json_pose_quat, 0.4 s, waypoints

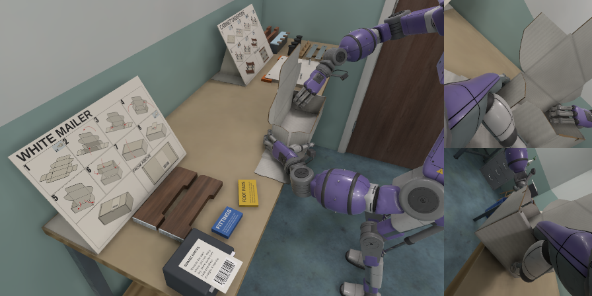R 480 -126 836, 45 11 -88, 2 99 14, 4, tips 16 39 123, 22 58 124, 3 59 125, -13 62 121. L 451 117 834, -9 -99 -12, -100 9 2, 96, tips 16 25 117, 22 -128 109, 4 -130 108, -12 -131 104. Base. Camera 317 951 1455, 34 -69 -63, -90 -44 -1
{"right": {"position": [0.480, -0.126, 0.836], "rotation": [0.233, 0.024, 0.970, 0.064], "gripper": 0.004, "thumb": [0.016, 0.039, 0.123], "index": [0.022, 0.058, 0.124], "middle": [0.003, 0.059, 0.125], "ring": [-0.013, 0.062, 0.121]}, "left": {"position": [0.451, 0.117, 0.834], "rotation": [0.497, 0.508, -0.547, 0.442], "gripper": 0.096, "thumb": [0.016, 0.025, 0.117], "index": [0.022, -0.128, 0.109], "middle": [0.004, -0.130, 0.108], "ring": [-0.012, -0.131, 0.104]}, "base": [0.000, 0.000, 0.000]}

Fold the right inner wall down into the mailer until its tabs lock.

{"right": {"position": [0.481, -0.126, 0.821], "rotation": [0.264, 0.023, 0.963, 0.049], "gripper": 0.000, "thumb": [0.016, 0.051, 0.118], "index": [0.020, 0.054, 0.122], "middle": [0.004, 0.050, 0.121], "ring": [-0.012, 0.059, 0.120]}, "left": {"position": [0.450, 0.116, 0.831], "rotation": [0.505, 0.499, -0.546, 0.444], "thumb": [0.015, 0.022, 0.119], "index": [0.023, -0.124, 0.112], "ring": [-0.015, -0.131, 0.104]}}
